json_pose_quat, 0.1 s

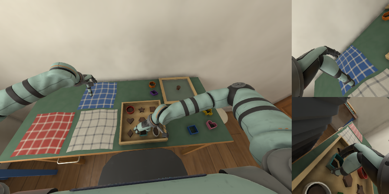R 281 -8 847, 0 0 -100, -1 100 0, 39, tips 12 12 105, 19 64 106, 4 64 105. L 501 252 998, 0 0 -100, -100 0 0, 81, tips 13 10 103, 18 -89 104, 3 -90 105. Base. Head -5 50. Camera 104 -6 1423, 59 -6 -81, -9 -100 1
{"right": {"position": [0.281, -0.008, 0.847], "rotation": [0.001, 0.006, -1.000, -0.002], "gripper": 0.039, "thumb": [0.012, 0.012, 0.105], "index": [0.019, 0.064, 0.106], "middle": [0.004, 0.064, 0.105]}, "left": {"position": [0.501, 0.252, 0.998], "rotation": [0.003, 0.707, -0.707, 0.000], "gripper": 0.081, "thumb": [0.013, 0.010, 0.103], "index": [0.018, -0.089, 0.104], "middle": [0.003, -0.090, 0.105]}, "base": [0.000, 0.000, 0.000], "head": [-0.088, 0.872]}

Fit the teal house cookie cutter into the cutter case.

{"right": {"position": [0.281, -0.008, 0.842], "gripper": 0.024, "thumb": [0.013, 0.026, 0.103], "index": [0.018, 0.056, 0.104], "middle": [0.004, 0.059, 0.104]}}
